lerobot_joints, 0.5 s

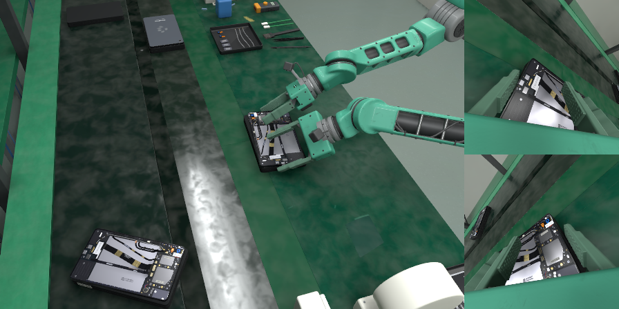R joints -18 -19 20 86 152 36 42, 548 -96 39, 84 11 -53, -14 -90 -41, 83. L joints -25 -11 11 89 141 41 53, 547 50 37, 84 -9 -53, 16 -90 41, 82. Torso joints 315. Base. Camera 759 720 781, -10 -67 -74, -99 13 1
{"right_j1.pos": -18.4, "right_j2.pos": -18.8, "right_j3.pos": 20.0, "right_j4.pos": 86.0, "right_j5.pos": 152.2, "right_j6.pos": 36.0, "right_j7.pos": 41.5, "right_grip.pos": 80, "left_j1.pos": -25.3, "left_j2.pos": -11.2, "left_j3.pos": 10.5, "left_j4.pos": 88.8, "left_j5.pos": 141.0, "left_j6.pos": 40.8, "left_j7.pos": 52.6, "left_grip.pos": 79, "t1.pos": 314.7, "forward.pos": 0.0, "left.pos": 0.0, "turn_left.pos": 0.0}

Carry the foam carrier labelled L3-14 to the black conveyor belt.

{"right_j1.pos": -19.3, "right_j2.pos": -18.7, "right_j3.pos": 22.1, "right_j4.pos": 87.7, "right_j5.pos": 153.2, "right_j6.pos": 40.4, "right_j7.pos": 39.0, "right_grip.pos": 77, "left_j1.pos": -25.2, "left_j2.pos": -11.5, "left_j3.pos": 12.6, "left_j4.pos": 90.9, "left_j5.pos": 143.8, "left_j6.pos": 44.0, "left_j7.pos": 48.3, "left_grip.pos": 77, "t1.pos": 314.6, "forward.pos": 0.0, "left.pos": 0.0, "turn_left.pos": 0.0}
